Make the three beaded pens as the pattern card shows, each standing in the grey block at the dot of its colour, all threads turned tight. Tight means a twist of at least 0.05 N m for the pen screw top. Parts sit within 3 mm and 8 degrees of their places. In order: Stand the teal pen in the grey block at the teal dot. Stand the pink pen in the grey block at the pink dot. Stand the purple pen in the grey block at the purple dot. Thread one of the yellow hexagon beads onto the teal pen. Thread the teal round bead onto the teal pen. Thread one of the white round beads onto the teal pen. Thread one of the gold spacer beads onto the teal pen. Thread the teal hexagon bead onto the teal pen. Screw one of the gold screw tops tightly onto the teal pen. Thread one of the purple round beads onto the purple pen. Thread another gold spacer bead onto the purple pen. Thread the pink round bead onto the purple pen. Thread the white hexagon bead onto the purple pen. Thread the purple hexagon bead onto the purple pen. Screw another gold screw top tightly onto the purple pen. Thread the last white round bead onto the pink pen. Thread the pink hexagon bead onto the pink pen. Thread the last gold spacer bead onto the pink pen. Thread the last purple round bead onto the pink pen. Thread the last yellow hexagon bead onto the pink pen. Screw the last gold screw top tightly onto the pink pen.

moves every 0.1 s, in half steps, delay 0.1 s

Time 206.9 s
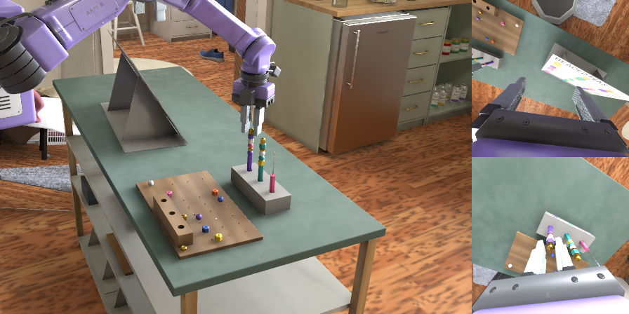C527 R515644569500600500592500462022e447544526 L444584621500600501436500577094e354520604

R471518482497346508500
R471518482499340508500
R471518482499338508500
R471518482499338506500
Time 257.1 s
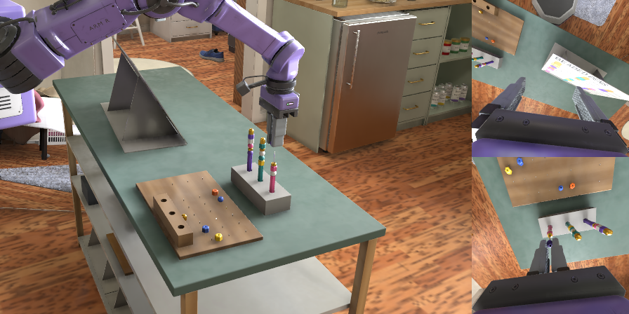C527 R528639543499600500455500589011e460543497 L444584621500600501436500577094e354520604

hold
hold
hold
R478512491
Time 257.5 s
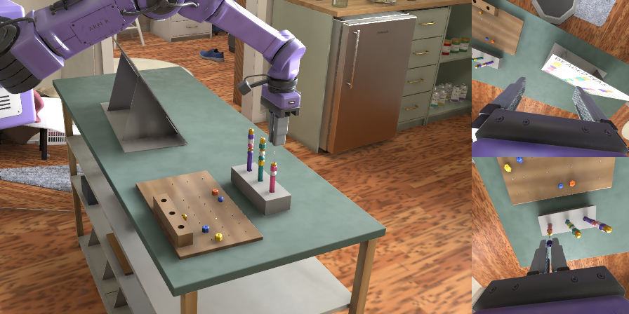C527 R529638543500600500455500589011e460544497 L444584621500600501436500577094e354520604

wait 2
R475512492
hold
R475516492
R475526492
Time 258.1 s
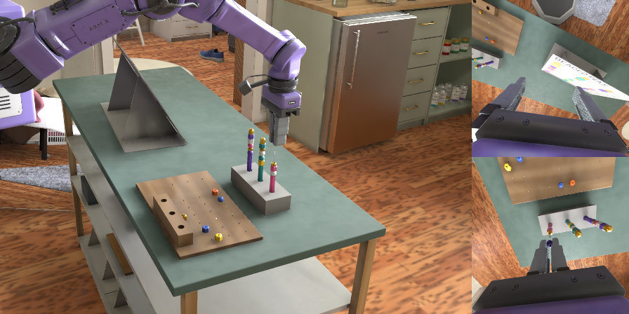C527 R529638543500600500455500589011e460544497 L444584621500600501436500577094e354520604

R475534492
R475538492
R475536494
R475534492
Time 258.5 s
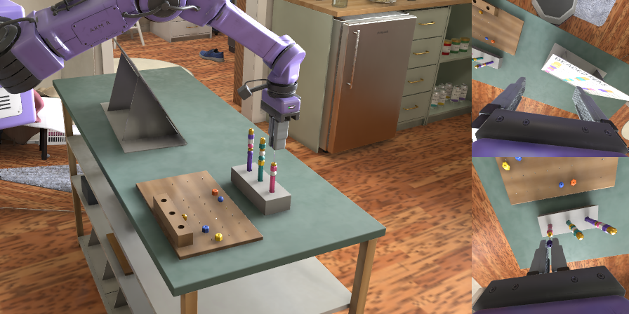C527 R529641543500600500455500589011e461545498 L444584621500600501436500577094e354520604

R475532492
R475534492
R477536491
R475544492
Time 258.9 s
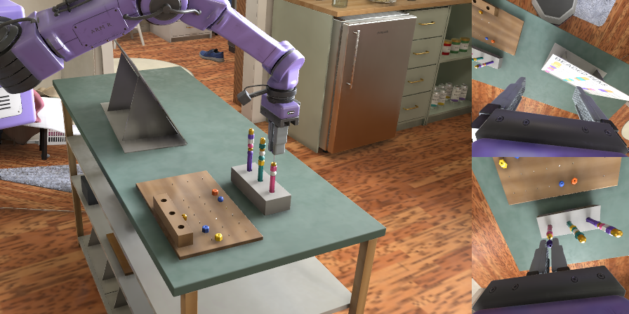C527 R529645543500600500455500589012e461547499 L444584621500600501436500577094e354520604

R477544491
R477538491
R477528491
hold
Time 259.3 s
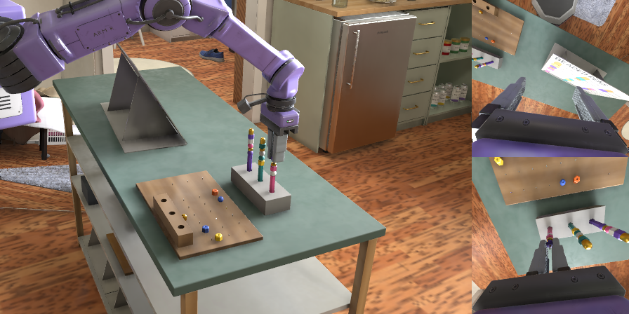C527 R529650543500600500455500589013e462549500 L444584621500600501436500577094e354520604

R475514492
hold
hold
R472514490497498505510
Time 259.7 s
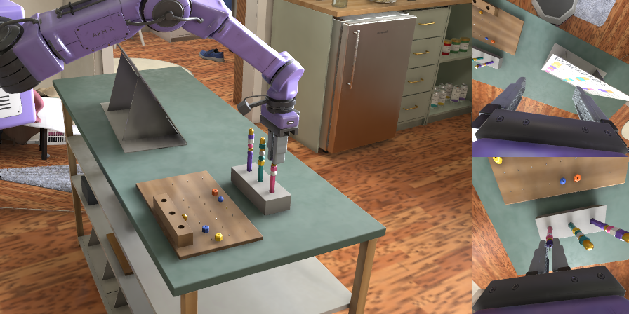C527 R530650543500600500455500589013e462550500 L444584621500600501436500577094e354520604

R472514490497498505509
R470512490
R473502492
R472490490
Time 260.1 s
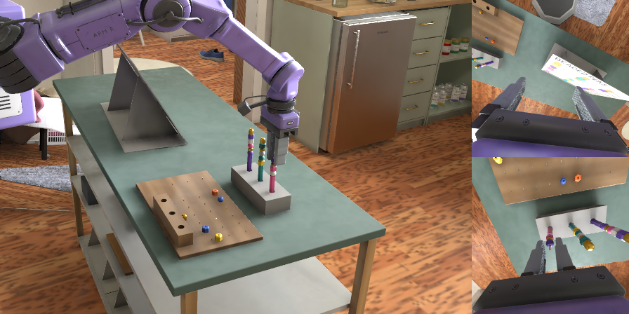C527 R529650543500600500455500589023e462550500 L444584621500600501436500577094e354520604

R461476481498496502500
R445466468498492502500
R425476440500482500500
R411492412498472500500e493474451
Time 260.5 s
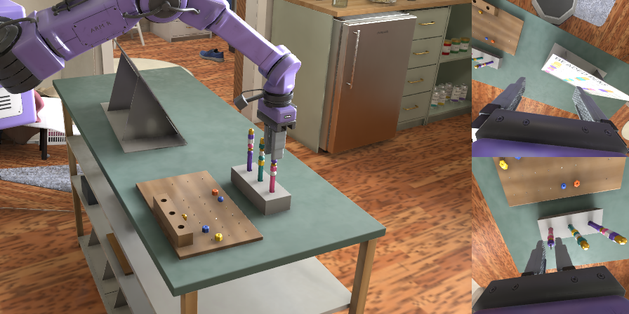C527 R526645541501600500453500588022e461545498 L444584621500600500436499577094e354520604

R403514389498464500500
R410522378498458500500
R419526372498456500500
R423530372498456500500
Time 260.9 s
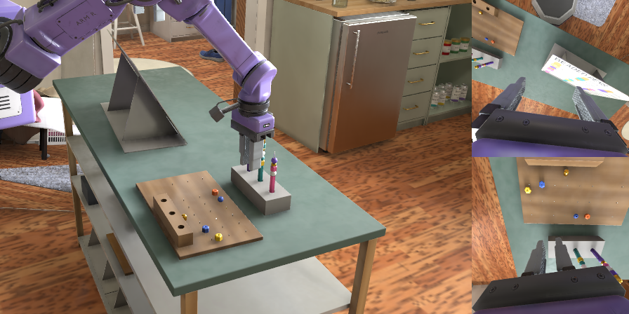C527 R512647525501600500437500577022e456536484 L444584620500600500436499577094e354520604

R428548381498462500500
R437572398498470500500
R450594422498480500500
R466606444e553574519
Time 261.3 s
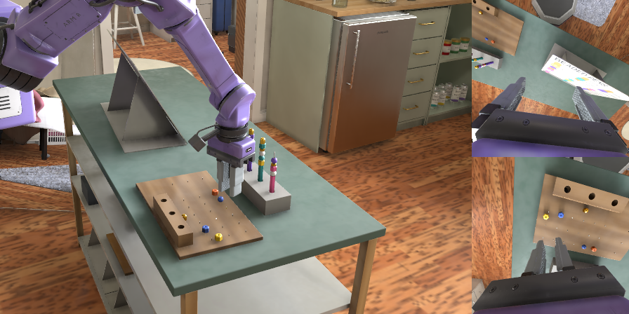C527 R501655508501600501422500563022e453534471 L444584620500600501436500577094e354520604

R479594465
R486572476
R490542485
R493520491
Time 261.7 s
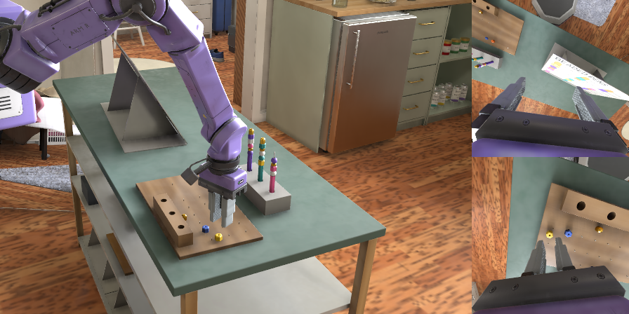C527 R498669502500600500421500561022e458541471 L444584621500600501436500577094e354520604

hold
hold
hold
hold
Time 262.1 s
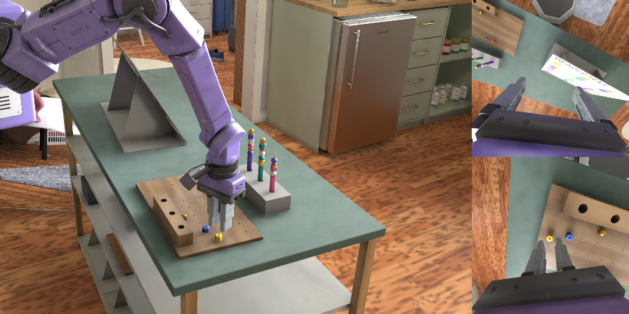C527 R498671502500600500421500561022e459542471 L444584621500600501436500577094e354520604

hold
R495514495
R495528497
R495536497
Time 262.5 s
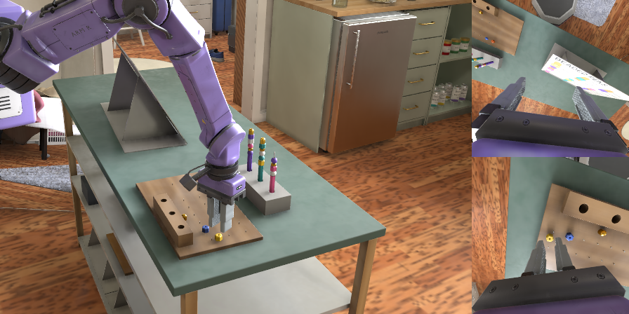C527 R498672502500600500421500561022e459543472 L444584621500600501436500577094e354520604

R497534496
R497524496
R497516496
hold
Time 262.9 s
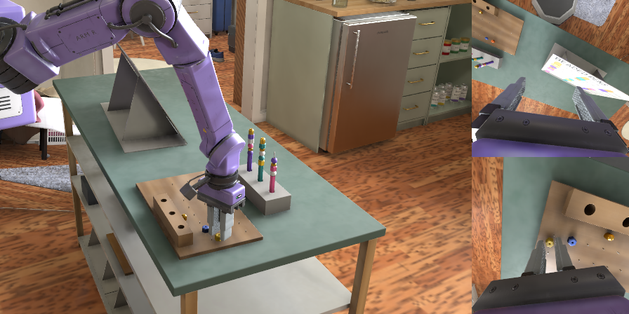C527 R498677502500600500421500561022e461547474 L444584621500600501436500577094e354520604

hold
R497500496
hold
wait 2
R497500494500500500489
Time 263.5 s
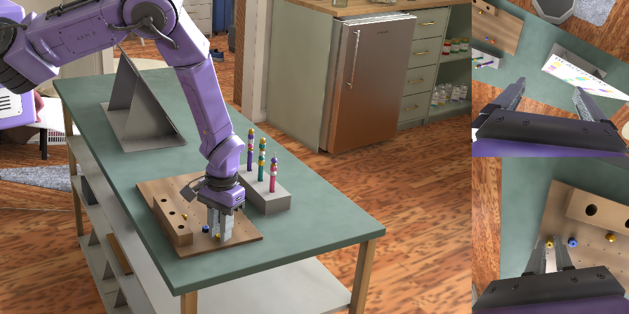C527 R498678502500600500421500561022e462547474 L444584621500600501436500577094e354520604

hold
R495500497
hold
R495498497500498500496
R497494496
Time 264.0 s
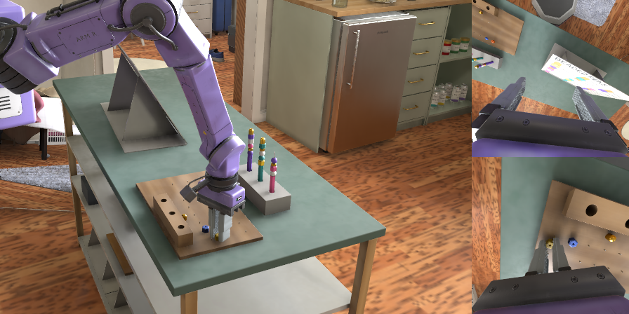C527 R498678502500600500421500561014e462547474 L444584621500600501436500577094e354520604

R497484496
R500464500498502498500
R505444507498504498500
R520428527498512498500
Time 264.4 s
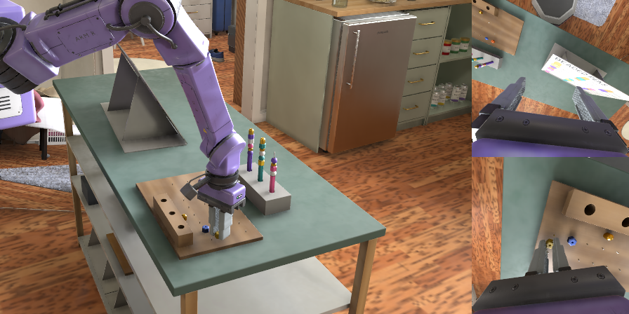C527 R498676502500600501421499561014e461546473 L444584621500600501436499577094e354520604

R535418547500518500500
R550416564500524500500
R555418571500526500500e514510553
R557418575500528500500e517516562
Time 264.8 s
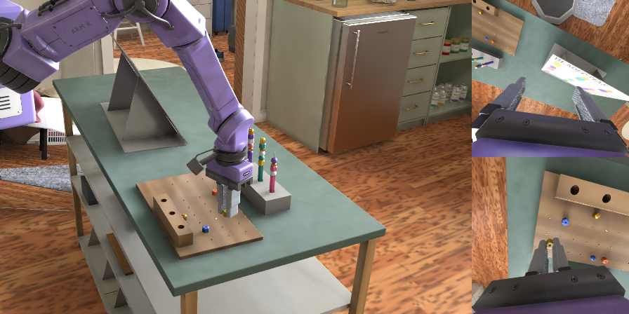C527 R503664508500600500426500567014e458540474 L444584621500600501436500577094e354520604

R557420577500528500500e520522570
R557418577500528498500e519524578
R556420577500528498500
R558422579500528498500
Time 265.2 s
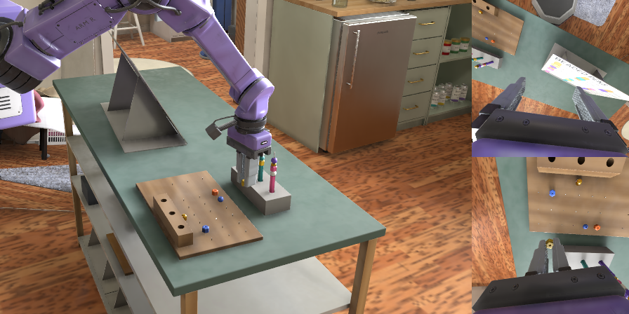C527 R513651521500600500437500578014e457538480 L444584621500600501436499577094e354520604

R558430581500526500500
R550452578498522500500
R538476569498516502500
R524494553498510502500
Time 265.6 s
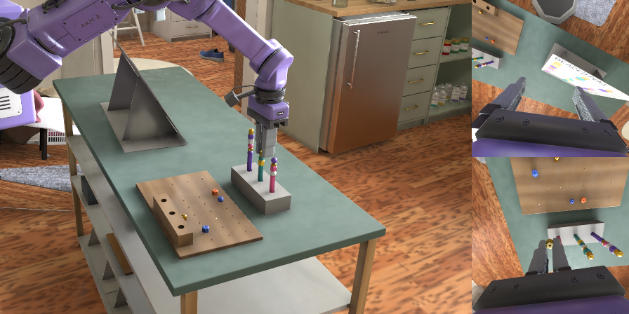C527 R523640534499600500450500586014e458539489 L444584621500600501436500577094e354520604

R513502534
R500506516
hold
R483508496498500502500
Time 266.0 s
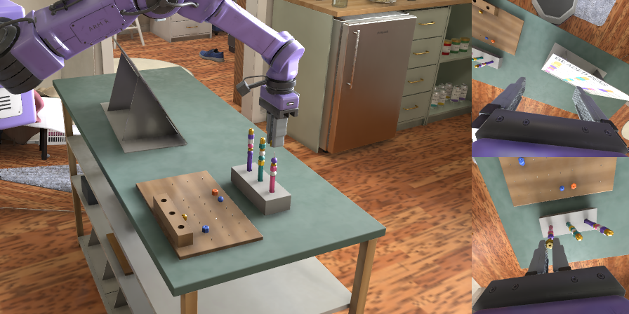C527 R528638542499600500454500589014e460543496 L444584621500600501436500577094e354520604

R479510493
hold
hold
hold
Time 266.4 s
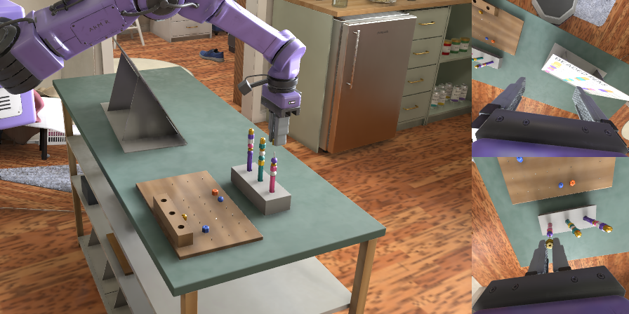C527 R529638543500600500455500589014e460544497 L444584621500600501436500577094e354520604

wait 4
R476520489
R476528489
R476534489
R477534491
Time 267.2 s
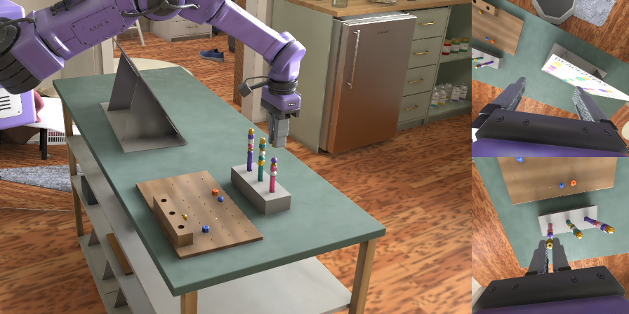C527 R529640543500600500454500589014e460544497 L444584621500600501436500577094e354520604

R477532491
R475532492
R475532492
R475532492
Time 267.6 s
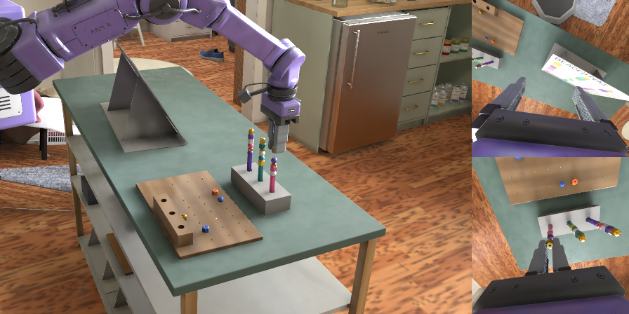C527 R529643542500600500455500589014e461546498 L444584621500600501436500577094e354520604

R477528493
R477526493
hold
hold
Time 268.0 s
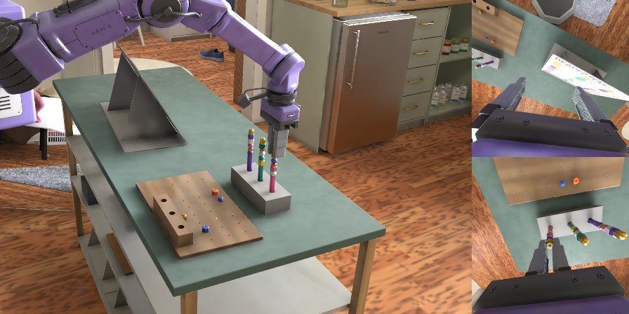C527 R529646543500600500454500589014e462548499 L444584621500600501436500577094e354520604

hold
hold
R475512492497498505510
R475512492497498505506
hold
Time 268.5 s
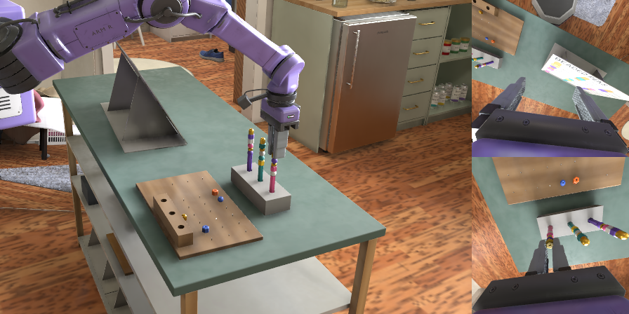C527 R529646543500600500454500589024e462548499 L444584621500600501436500577094e354520604

hold
R473506492
R473494492
R465480485
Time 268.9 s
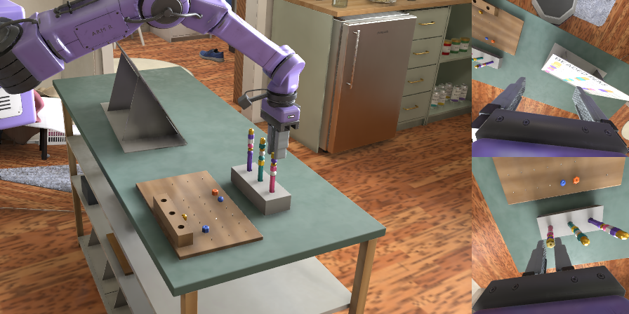C527 R529646543500600500454500589020e462548499 L444584621500600501436500577094e354520604

R450468473498500502500
R428478460500502500500
R400506450e490476485
R383540444e492484489
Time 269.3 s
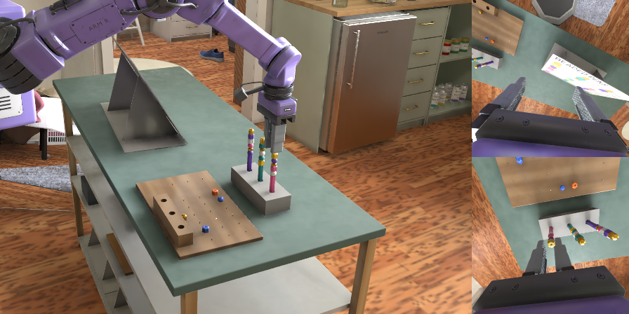C527 R526641541500600500455500589020e459541495 L444584621500600500436499577094e354520604

R377562445e498496500
R383572448e502504514
R386576450500502500500e505512523
R386578450e509518531
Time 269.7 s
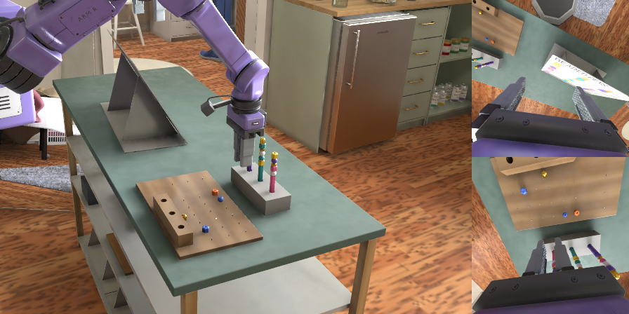C527 R507649533500600500455500589020e455534490 L444584620500600501436499577094e354520604

R384578450500502500500e512522539
R388578451e515528548
R397576456e518534554
R416568464e522540551
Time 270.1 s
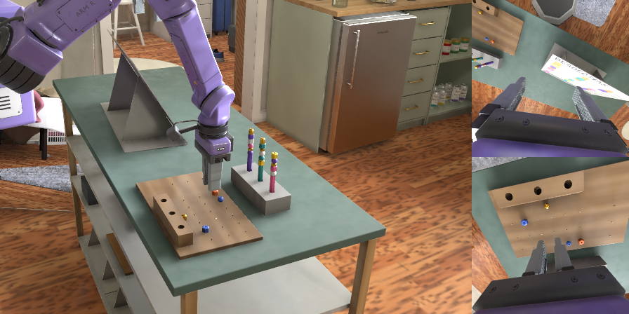C527 R490661526500600500456500590020e453532493 L444584620500600501436499577094e354520604

R437554473e522542543
R459536482e521538531
Re519532519
hold
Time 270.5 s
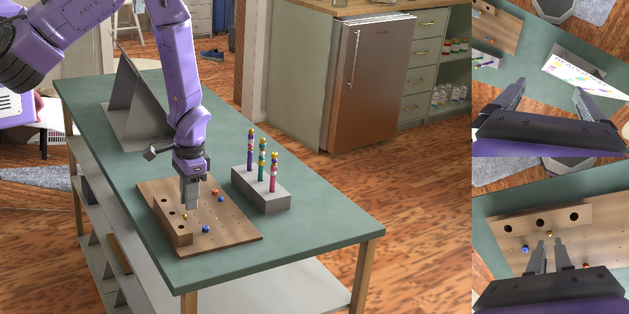C527 R479671521500600500456500590020e454535499 L444584621500600501436499577094e354520604

hold
R495502497
hold
R497504496
R498518498
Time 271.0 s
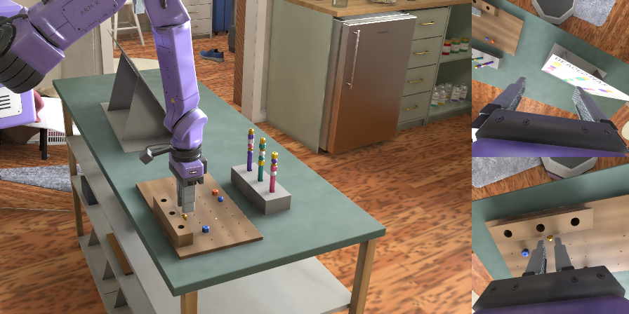C527 R477672521500600500456500590020e454535500 L444584621500600501436500577094e354520604

R496532499
R496540499
R495536497
R497526496500502498500
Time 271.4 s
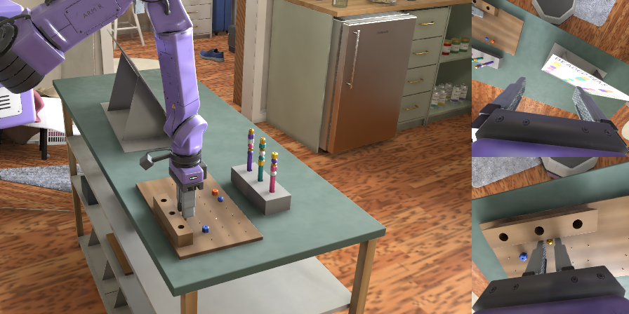C527 R477676521500600500456500590020e456538502 L444584621500600501436500577094e354520604

R497518496
hold
hold
hold
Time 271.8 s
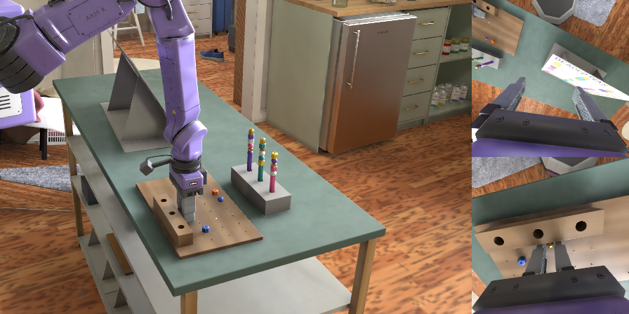C527 R477679521500600500457500590020e457541504 L444584621500600501436500577094e354520604

hold
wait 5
R496502499500498500488
hold
hold
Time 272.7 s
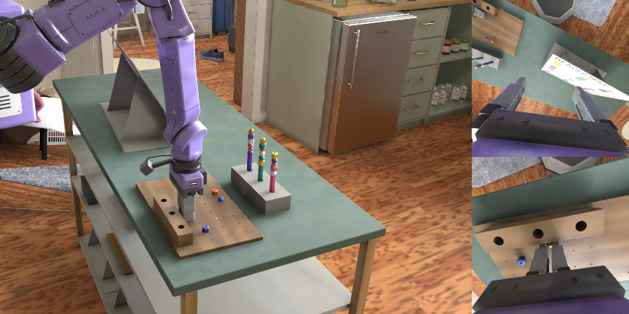C527 R477679521500600500457500590012e457541504 L444584621500600501436500577094e354520604

hold
R495498497
R495492497
R500478498
R504456501500496500500
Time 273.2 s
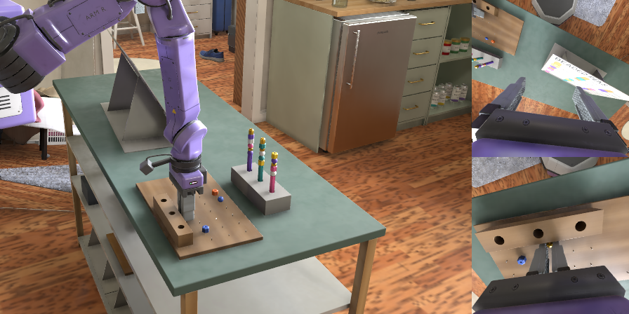C527 R477678521500600500457500590012e457540504 L444584621500600501436500577094e354520604

R522436509500488500500
R548424521500476500500
R573422532500464500500e514506441
R588422538498458500500e523522446
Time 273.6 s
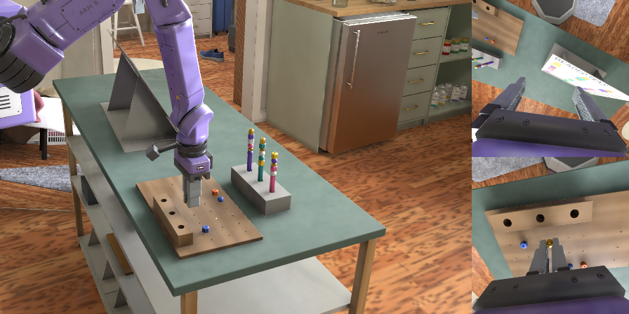C527 R482668523500600500450500587012e454534498 L444584621500600501436500577094e354520604

R596422539498454498500
R596422539498454498500
R596420539500454498500
R595420539500454500500
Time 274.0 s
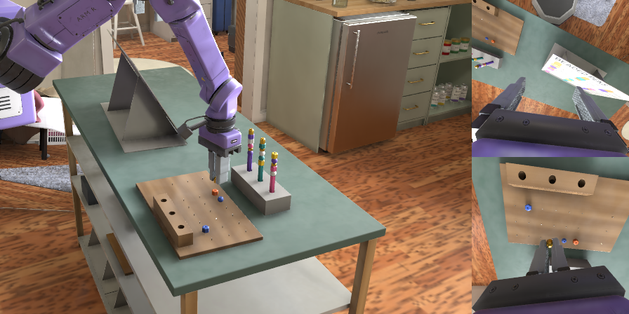C527 R498656530500600500430500572012e455534487 L444584621500600501436500577094e354520604

R596420539500456500500
R598424538498456498500
R598436538500458498500
R586458538498464500500
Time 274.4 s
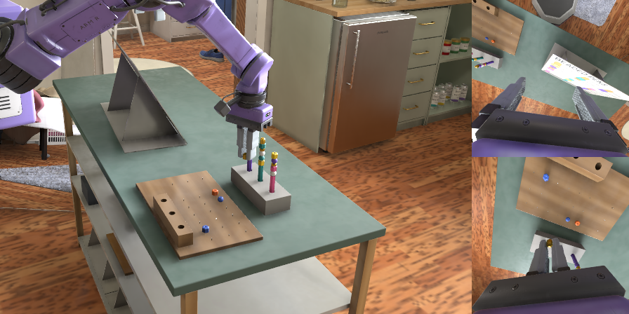C527 R514643537500600500415500552012e457538484 L444584621500600501436500577094e354520604

R567480533498472502500
R544496524498482502500
R524504515498488500500
hold
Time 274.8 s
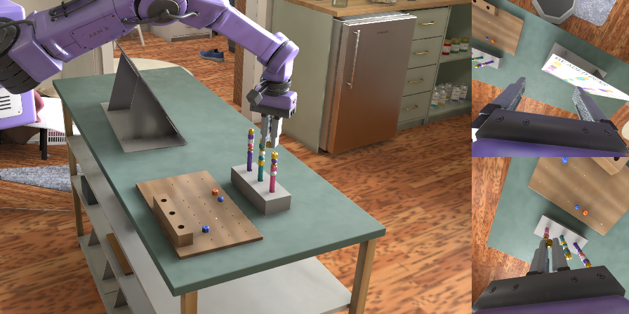C527 R526639543498600499408499539012e462545490 L444584621500600501436500577094e354520604

hold
R483508494498498502500
hold
R477510493
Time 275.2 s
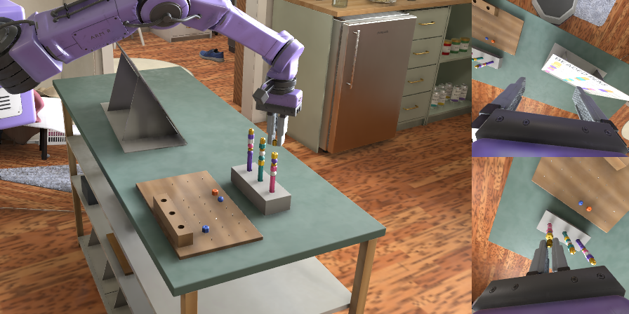C527 R529639544500600500407500538012e462547492 L444584621500600501436500577094e354520604

hold
hold
R475510492
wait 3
R475522492
R475530492
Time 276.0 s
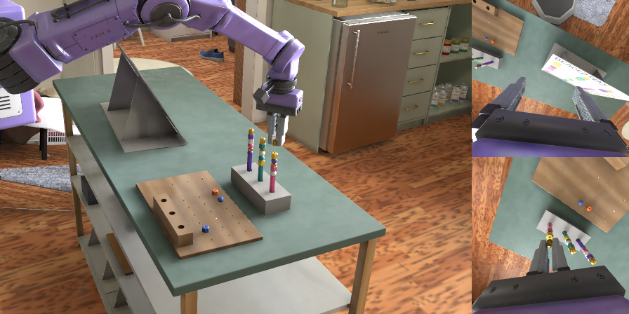C527 R529639544500600500407500538012e462547492 L444584621500600501436500577094e354520604

R475536492
R477532493
R477526493
R477522493
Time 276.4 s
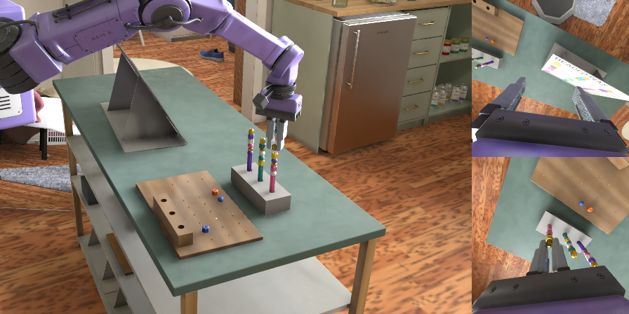C527 R529642544499600500407500538012e463549493 L444584621500600501436500577094e354520604

hold
R477514491
hold
hold
